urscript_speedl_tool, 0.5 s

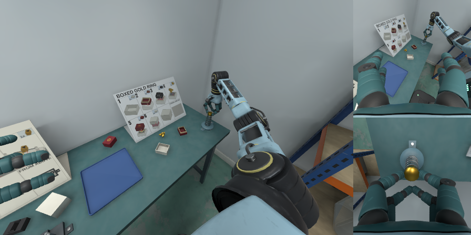R 228 447 617, 0 100 0, -69 0 72, 22, tips 19 -20 129, 19 19 130, -19 5 127, -19 -5 127. L -254 173 109, 42 40 81, 91 -17 -39, 112, tips 19 66 131, 19 -66 131, -19 -66 131, -19 66 131. Base. Camera 563, 0 63 78, 100 0 0

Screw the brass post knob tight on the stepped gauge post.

speedl(in_tool([0.001, -0.004, -0.002, 0.00, 0.00, 0.22]), a=5) # right
rq_move(238) # right
set_thumb([-0.001, -0.020, 0.012]) # right
set_index([0.000, 0.031, 0.021]) # right
set_middle([0.000, 0.021, 0.018]) # right
set_ring([0.000, -0.020, 0.018]) # right
speedl(in_tool([0.000, 0.000, 0.000, 0.00, 0.00, 0.00]), a=5) # left
rq_move(0) # left
set_thumb([0.000, 0.000, 0.000]) # left
set_index([0.000, 0.000, 0.000]) # left
set_middle([0.000, 0.000, 0.000]) # left
set_ring([0.000, 0.000, 0.000]) # left
set_base([0.000, 0.000, -0.002])
